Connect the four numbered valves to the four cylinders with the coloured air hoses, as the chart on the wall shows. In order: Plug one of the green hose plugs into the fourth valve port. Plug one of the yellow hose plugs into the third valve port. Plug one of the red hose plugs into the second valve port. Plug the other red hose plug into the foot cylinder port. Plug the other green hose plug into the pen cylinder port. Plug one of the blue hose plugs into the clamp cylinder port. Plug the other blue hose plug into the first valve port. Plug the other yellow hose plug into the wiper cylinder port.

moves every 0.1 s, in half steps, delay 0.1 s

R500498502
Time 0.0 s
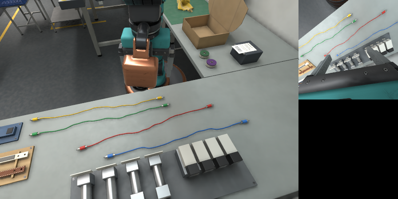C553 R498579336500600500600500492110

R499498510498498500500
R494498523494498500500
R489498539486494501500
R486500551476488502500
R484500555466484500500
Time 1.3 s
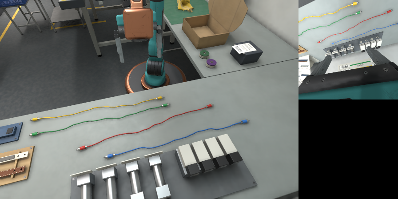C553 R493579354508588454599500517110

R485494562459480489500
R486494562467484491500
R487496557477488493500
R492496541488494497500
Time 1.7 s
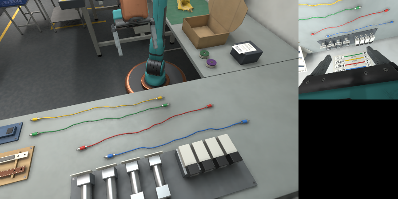C553 R490578364519574436596500528110

R496498524
hold
hold
hold
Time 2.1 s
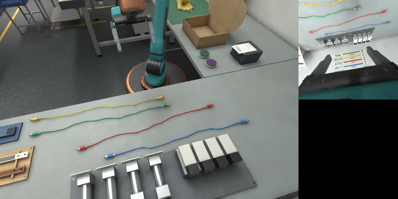C553 R489578369522571433595500531110

hold
hold
R499496504
hold
R501496504
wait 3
E501503
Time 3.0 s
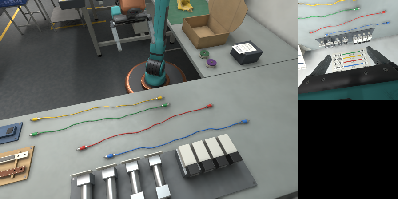C553 R489578369522571433595500530110

E503520
E508547
E512569
E512573
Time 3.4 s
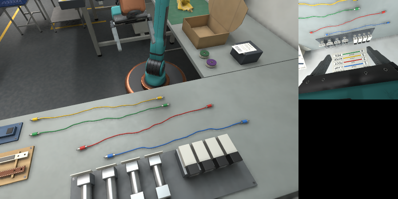C553 R489578369522571433595500530110

E509554
hold
hold
hold
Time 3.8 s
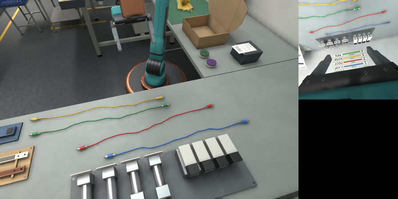C553 R489578369522571433595500530110

hold
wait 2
R505508497500496500500
R513520492500490500500
R521538486500480500500
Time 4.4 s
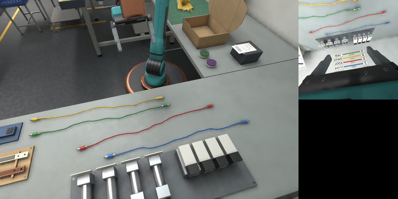C553 R490578369522571433595500531110

R529552483502470501500
R532560482502460501500
R531562483502456501460
R529564486502452501460
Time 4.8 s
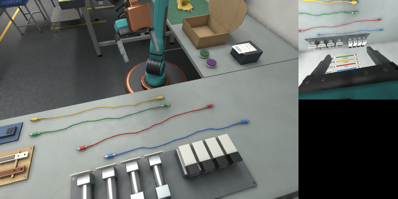C553 R494587366533572438588500548108

R529564487502452501460
R526562486502452501460
R524560489502452501473
R524560489501452501500
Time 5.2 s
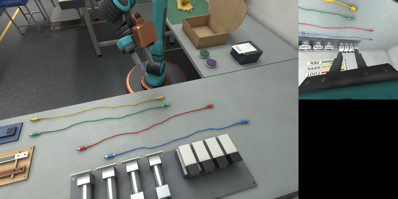C553 R499598363548573450572501570030

R524562491503452503500
R524562491504454502500
R523562494504454502500
R522562493501454502500
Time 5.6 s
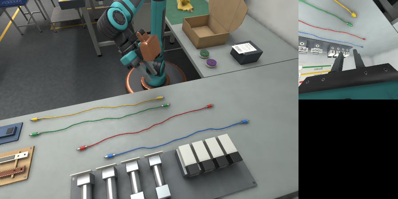C553 R503609361558574466550500587030

R521562493501452502500
R521564493501452502500
R521566492501452504500
R521568494501452504500
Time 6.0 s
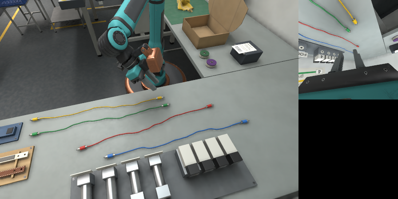C553 R506620359564575483525501597030

R521568495500452502500
R524572497500454502500
R524572496500458502500
R522564500502468502500
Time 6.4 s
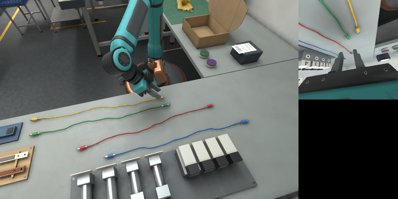C553 R510632358565576501498501600030

R518550501502480502500
R512528503500490500500
R506512503
hold
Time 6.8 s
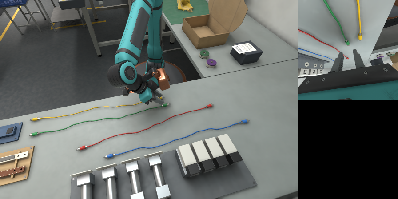C553 R513640358564576509486500599030

hold
hold
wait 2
R506506503
R510516503
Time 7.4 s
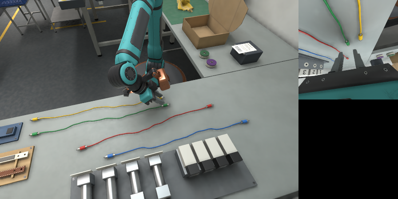C553 R513640358564576509486500599030

R520534505500500502500
R525548508
R525550508502500502500
R518546505
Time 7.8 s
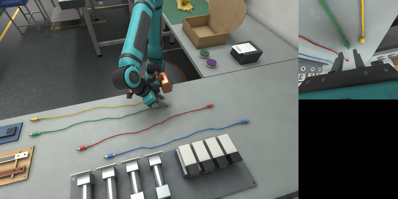C553 R516647359563577509486500599030

R512532504
R508524503
hold
hold
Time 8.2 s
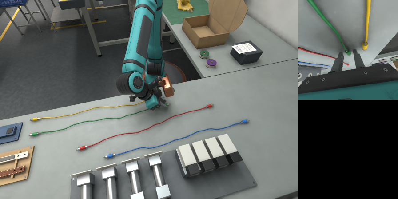C553 R518652359563577510486499599030

hold
R500498500498500500470
hold
hold
hold
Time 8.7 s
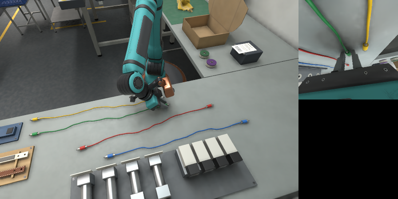C553 R518653359563577509486500599012

R502498502
hold
hold
hold
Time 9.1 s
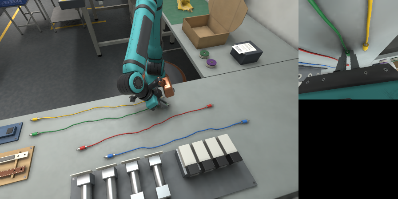C553 R518653359563577509486500599013

R500482500500502500500
R500466498500504500500
R504454486500516500500
R508452473500530500500
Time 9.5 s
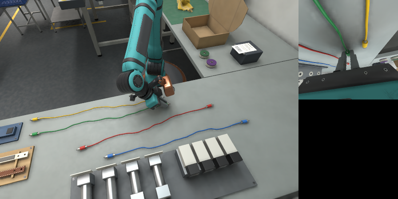C553 R518650359563577508487500599013

R511458461500542500500
R511464455500548500500
R510472452498550500500
R511478451498550500500
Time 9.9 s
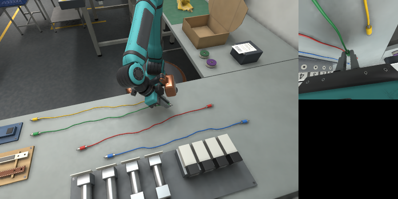C553 R519643352563577494510499599013

R509484450498550500500
R508486451498552500500
R508486450498552501500
R508488452498552501500
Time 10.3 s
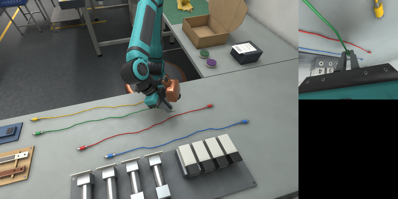C553 R521641343559577476538499592013

R508490450498550501500
R507492450497550499500
R506494451497550499500
R506496451499552498500
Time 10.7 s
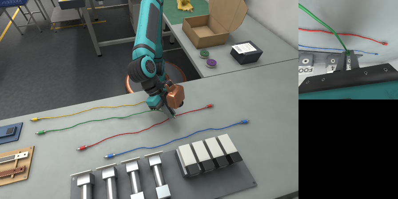C553 R522640335550577460563499578013

R505498451500552500500
R505500449499552501500
R506502447499550502500
R506504448499550502500
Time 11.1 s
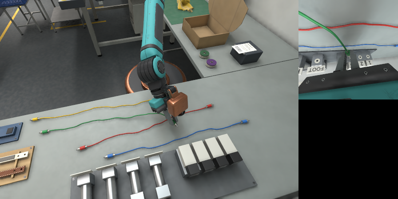C553 R523640326536577448583499556013

R508508446499550502500
R507512447497546501500
R507516453497536501500
R505518463498524499500
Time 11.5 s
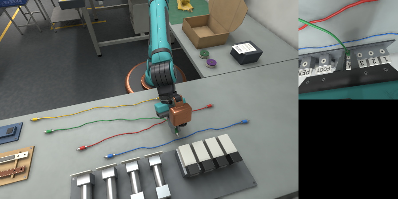C553 R524642317520577440595500531013

R503514478498514499500
hold
hold
hold
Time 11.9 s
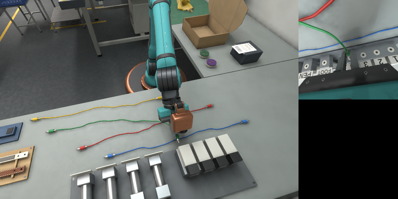C553 R525644313515577438597500523013

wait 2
R503498497
R503498488
R504498484
R504498482
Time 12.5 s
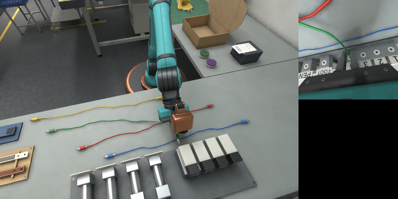C553 R525644313515577438597500523013

R504496482
R504496482
R504496482
R507498481
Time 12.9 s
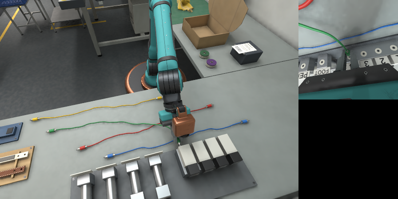C553 R526644309515577438597500523013

R507498481
R505498481
R505498479
R505498479500500500500
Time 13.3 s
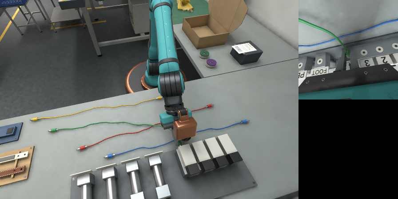C553 R526644306515577438597500523013

R505498481
hold
R500498498
R499498504
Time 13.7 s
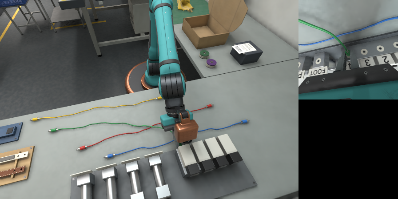C553 R527644305514578440597500523013

R499498506
hold
hold
hold
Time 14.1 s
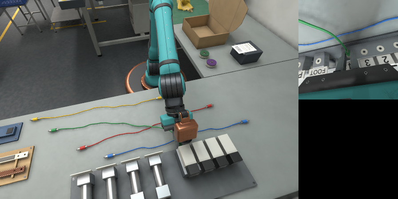C553 R527644305515577438597500523013

R499498504500500500517
R500498502
hold
R500494502
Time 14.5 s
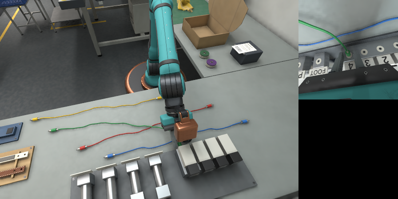C553 R527644305515577438597500523030

R498484508
R496468518500498500500
R489452538500488500500
R482444557500474500500
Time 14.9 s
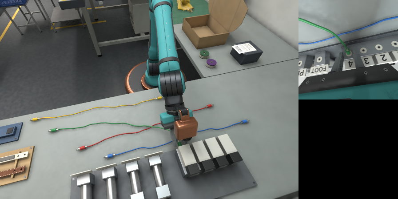C553 R526642307515577438597500524030

R475452572500462500500
R473462577500456500500
R474476578500452500500
R475482576500450500500
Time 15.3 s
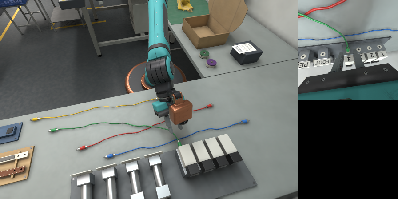C553 R523634318527577443590500543030

R474488575500450500500
R475490574500450500500
R473494574500450500500
R474496575501450498500
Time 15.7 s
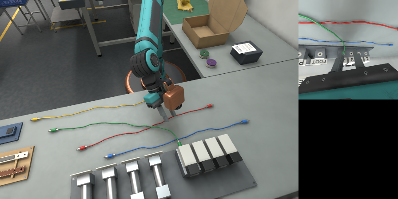C553 R518632330542577452574501567030

R474498575501450499500
R474500576501450499500
R473502576500450500500
R473504575500450500500
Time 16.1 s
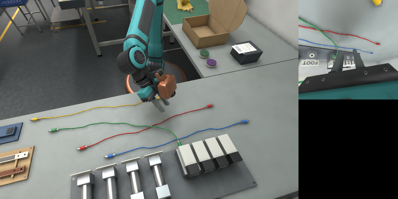C553 R514632343554577466552501585030

R474506577503450501500
R474508576503450501500
R476512576503450501500
R475516577502450499500
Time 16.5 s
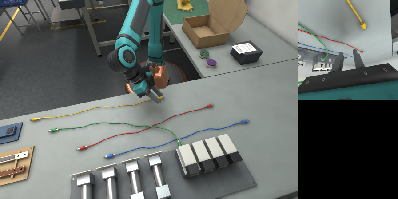C553 R510633355561577482526501597030

R478522575502450500500
R481526570502454500500
R491530555502464502500
R497530540504474502500
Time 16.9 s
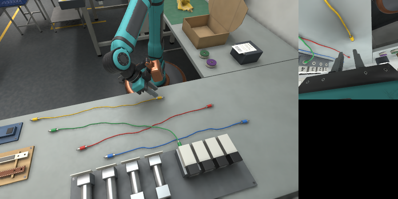C553 R506637367564577500499502600030

R501522522
hold
hold
hold
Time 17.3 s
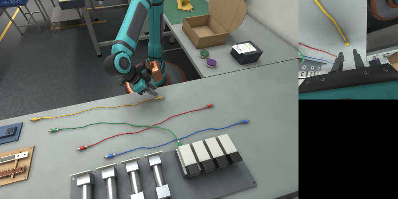C553 R506641370563577506490500600030

hold
R506506503
R510516501
R520534502
R526548501
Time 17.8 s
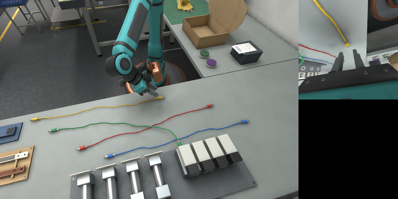C553 R507642370563577506490500600030

R526550502
R520544502498500500500
R512532503
R508522503
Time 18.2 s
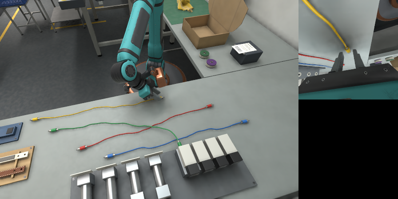C553 R511651370563577506490500600030

R504512502
hold
hold
hold
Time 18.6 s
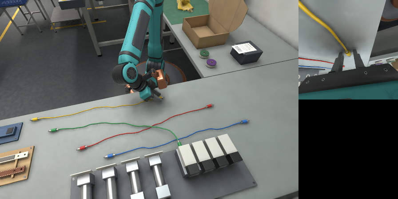C553 R512653371563577506490500600030

R502498502500500500470
hold
hold
hold
hold
